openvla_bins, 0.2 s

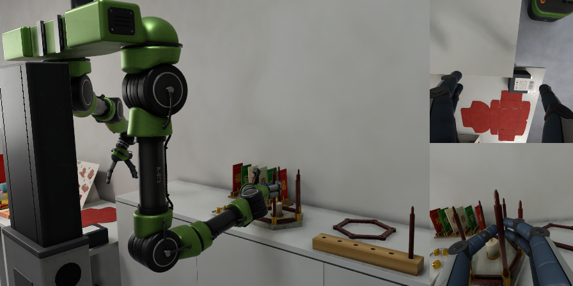R 204 149 1412, 65 -12 75, 76 7 -64, 6, tips 0 -13 145, 12 10 146, -12 10 146. L -448 169 1951, 3 99 14, -71 12 -70, 126, tips 0 75 145, 12 -74 147, -12 -74 147. Base. Camera 509, -3 -99 -14

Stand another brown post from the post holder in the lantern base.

128 130 128 128 128 128 0 128 128 128 128 128 128 128 128 128 128 128 128 128 128 128 255 128 128 128 128 128 128 128 128 128 128 128 128
